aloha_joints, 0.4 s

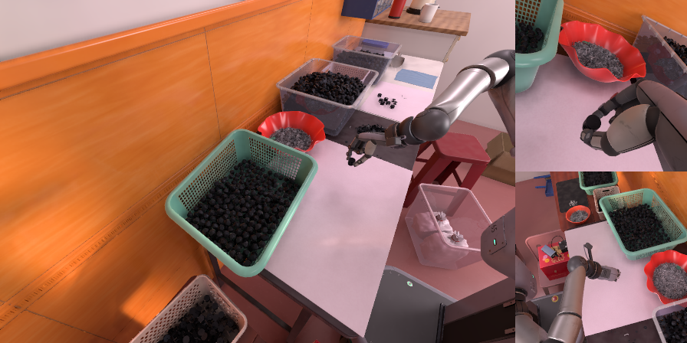R joints 131 47 63 131 70 73 -54, 460 -62 106, 20 32 -93, 85 -53 0, 7, tips 12 25 104, 13 53 105, 6 37 59, -8 35 52. Torso joints 545. Camera 410 498 556, 40 -58 -71, -82 -57 0
[2.283, 0.816, 1.091, 2.293, 1.214, 1.279, -0.936, 0.09, 0.012, 0.025, 0.104, 0.013, 0.053, 0.105, 0.006, 0.037, 0.059, -0.008, 0.035, 0.052, 0.545]

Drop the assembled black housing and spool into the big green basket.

[2.257, 0.556, 1.214, 1.954, 1.376, 1.272, -1.069, 0.00, 0.013, 0.027, 0.104, 0.013, 0.050, 0.105, 0.006, 0.036, 0.059, -0.008, 0.035, 0.052, 0.545]
